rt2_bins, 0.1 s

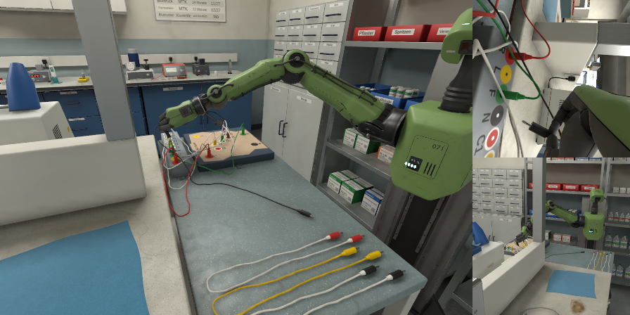R 666 -599 124, 44 -72 -53, 88 48 8, 0, tips 16 37 107, 19 52 108, 7 45 63, -10 43 56. Base. Camera 890 202 411, -50 -74 -45, -83 55 1

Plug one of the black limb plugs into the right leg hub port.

0 128 128 128 128 128 128 255 128 128 128 128 128 128 128 128 128 128 128 128 128 128 128
